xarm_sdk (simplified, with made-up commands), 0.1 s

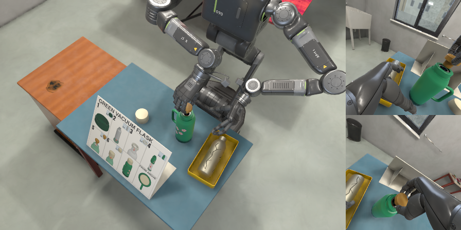R 516 115 1001, 1 0 -100, 98 -18 1, 33, tips 15 23 124, 22 71 126, 4 71 126, -13 63 122, -28 66 110. L 439 208 885, 52 -63 -57, -77 -63 0, 96, tips 15 13 123, 23 -104 125, 6 -106 125, -10 -40 66, -22 -40 59. Base. Camera 1032 419 1926, -42 -30 -86, -62 79 2
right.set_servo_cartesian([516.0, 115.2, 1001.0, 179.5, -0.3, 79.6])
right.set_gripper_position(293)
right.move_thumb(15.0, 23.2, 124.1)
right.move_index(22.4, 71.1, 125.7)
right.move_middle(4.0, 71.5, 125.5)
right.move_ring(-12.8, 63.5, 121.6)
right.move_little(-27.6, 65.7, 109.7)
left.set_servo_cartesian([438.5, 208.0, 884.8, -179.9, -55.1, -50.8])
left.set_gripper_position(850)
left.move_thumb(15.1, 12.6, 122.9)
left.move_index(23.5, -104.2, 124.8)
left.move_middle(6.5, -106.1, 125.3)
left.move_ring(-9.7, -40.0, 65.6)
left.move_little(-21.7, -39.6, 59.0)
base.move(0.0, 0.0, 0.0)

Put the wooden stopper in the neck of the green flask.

right.set_servo_cartesian([515.8, 114.6, 995.7, 179.0, -0.7, 79.6])
right.set_gripper_position(163)
right.move_thumb(18.4, 59.0, 110.2)
right.move_index(20.6, 47.5, 117.9)
right.move_middle(4.4, 57.9, 121.5)
right.move_ring(-12.8, 63.4, 121.6)
right.move_little(-27.5, 66.1, 109.6)
left.set_servo_cartesian([438.6, 208.0, 884.8, -179.9, -55.1, -50.9])
left.move_thumb(15.0, 12.6, 123.1)
left.move_index(23.7, -106.0, 123.8)
left.move_middle(6.5, -106.1, 125.2)
left.move_ring(-9.7, -39.9, 65.4)
left.move_little(-21.5, -39.5, 58.7)
base.move(0.1, 0.0, 0.0)
